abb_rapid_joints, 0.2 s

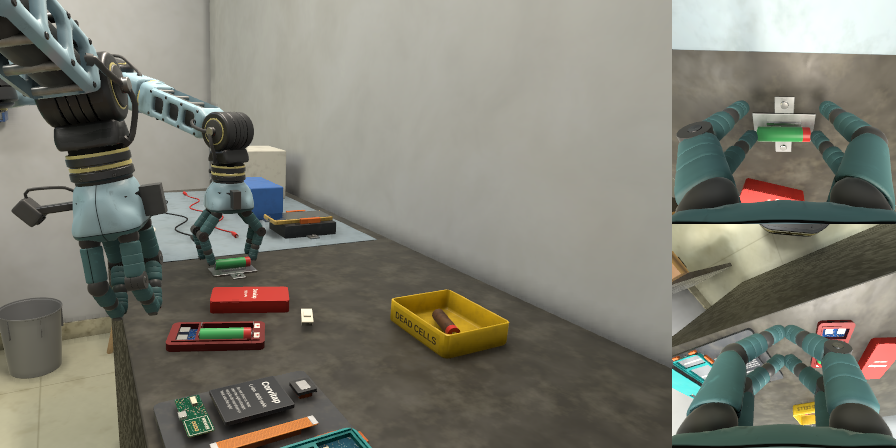R joints 115 23 -114 121 94 -67 0, 380 -30 957, 17 1 -99, -7 100 0, 0, tips 19 -5 131, 19 7 131, -19 7 131, -19 -6 131. L joints 103 77 -116 112 -93 76 61, 419 353 894, 0 0 -100, 90 44 0, 71, tips 19 44 131, 19 -44 131, -19 -38 131, -19 39 131. Torso joints 694. Base. Camera 561 -544 1178, 6 97 -24, 100 -5 5
T_ROB_R: MoveAbsJ [115.3,22.8,-113.6,120.7,93.7,-67.0,0.0], vmax, fine, tool0;
T_ROB_R: g_MoveTo 0.0;
T_ROB_R: Set_thumb [18.6,-5.4,131.0];
T_ROB_R: Set_index [18.6,7.3,131.0];
T_ROB_R: Set_middle [-18.6,6.5,131.0];
T_ROB_R: Set_ring [-18.6,-6.2,131.1];
T_ROB_L: MoveAbsJ [102.7,76.8,-116.0,112.1,-92.7,76.2,61.3], vmax, fine, tool0;
T_ROB_L: g_MoveTo 71.2;
T_ROB_L: Set_thumb [18.8,43.9,131.3];
T_ROB_L: Set_index [18.6,-43.5,131.0];
T_ROB_L: Set_middle [-18.6,-37.9,131.0];
T_ROB_L: Set_ring [-18.6,38.7,131.2];
Set_torso [694.1];
Set_base [0.0,0.0,0.0];

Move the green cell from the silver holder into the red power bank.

T_ROB_R: MoveAbsJ [115.4,22.9,-113.6,120.7,93.7,-67.0,0.0], vmax, fine, tool0;
T_ROB_R: Set_thumb [18.7,-3.4,130.0];
T_ROB_R: Set_index [18.6,3.1,129.2];
T_ROB_R: Set_middle [-18.6,1.2,128.4];
T_ROB_R: Set_ring [-18.6,-2.2,129.3];
T_ROB_L: MoveAbsJ [104.7,76.9,-114.0,113.3,-91.0,79.7,62.2], vmax, fine, tool0;
T_ROB_L: g_MoveTo 71.6;
T_ROB_L: Set_thumb [18.8,44.1,131.3];
T_ROB_L: Set_index [18.6,-43.8,131.0];
T_ROB_L: Set_middle [-18.6,-27.8,130.0];
T_ROB_L: Set_ring [-18.6,27.8,130.2];
